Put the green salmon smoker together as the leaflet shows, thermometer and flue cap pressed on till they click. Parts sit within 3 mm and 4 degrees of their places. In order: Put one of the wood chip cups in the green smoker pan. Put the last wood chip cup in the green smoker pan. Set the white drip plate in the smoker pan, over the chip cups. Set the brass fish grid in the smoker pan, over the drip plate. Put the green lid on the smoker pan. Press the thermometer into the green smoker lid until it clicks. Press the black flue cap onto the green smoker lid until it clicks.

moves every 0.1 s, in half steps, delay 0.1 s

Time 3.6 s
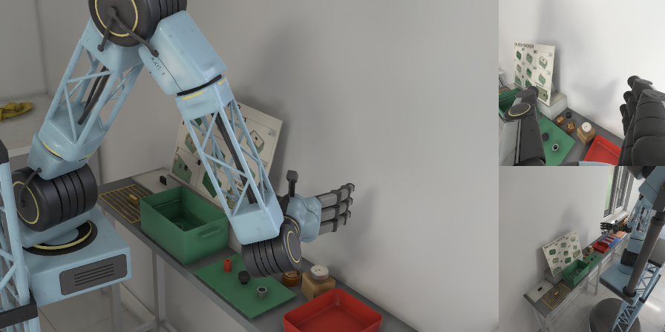C525 R533644536529510595596502471152t500408676i530590678m500590678r470590678e459535488

hold
R498500501492502499500t500503500i500497500m500497500r500497500
R498500504479502496500t500507500i500493500m500493500r500493500
R498500507468504495500t500510500i500490500m500490500r500490500
R499502508461504492500t500510499i500490499m500490499r500490499
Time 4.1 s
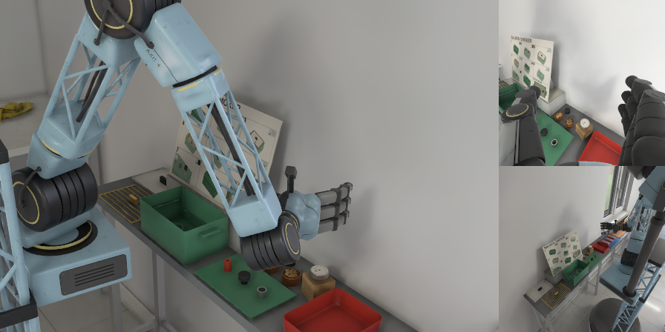C525 R533644536530518594595498470149t500413677i530585679m500585679r470585679e456533490

R498504507458504492500t500509499i500490499m500490499r500490499
R496504508458502492500t500508500i500490500m500490500r500490500
R497504510458502492500t500507500i500490500m500490500r500490500
R497504510458500492500t500507500i500489500m500489500r500489500
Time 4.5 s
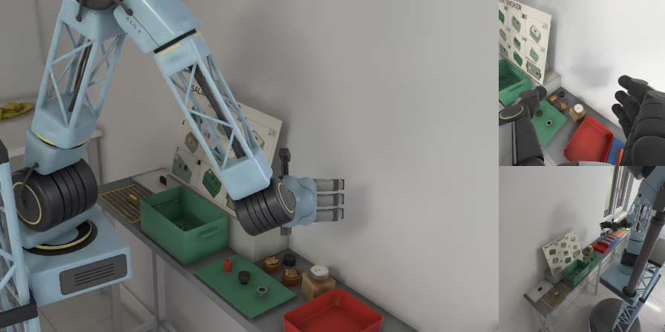C525 R532645538534541585594484470125t500424676i530572678m500572678r470572678e445525502

R497504510455500492500t500507500i500489500m500489500r500489500
R497506510457498490500t500507499i500489500m500489500r500489500
R497506512457496490500t500508499i500489500m500489500r500489500
R499508511458496492500t500509499i500488500m500488500r500488500
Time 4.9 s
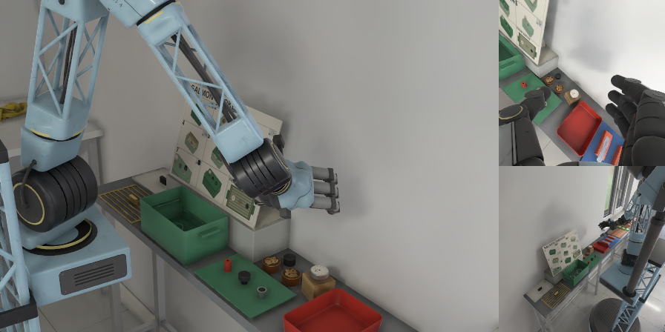C525 R532647539536561570593471478103t500432676i530558678m500558678r470558678e434519513

R497508512458496492500t500509500i500488500m500488500r500488500
R497510512460494491500t500510500i500488500m500488500r500488500
R495512514460490491500t500510500i500488500m500488500r500488500
R495514514460488491500t500511500i500495500m500495500r500495500
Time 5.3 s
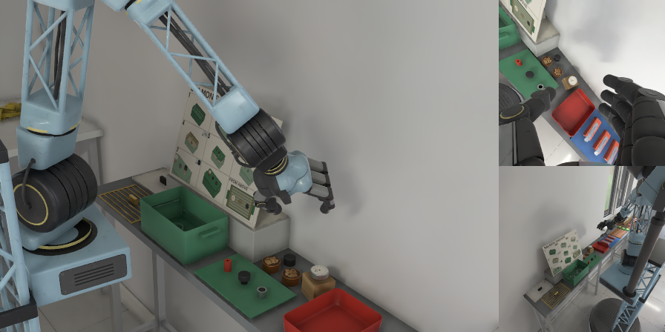C525 R532649541538576553591460491079t500442676i530544678m500544678r470544678e424517521

R495514514460486491500t500510500i500495500m500495500r500495500
R497514515461486492500t500511500
R497516515461482492500t500511500
R497518515463480491500t500504500i500497500m500497500r500497500
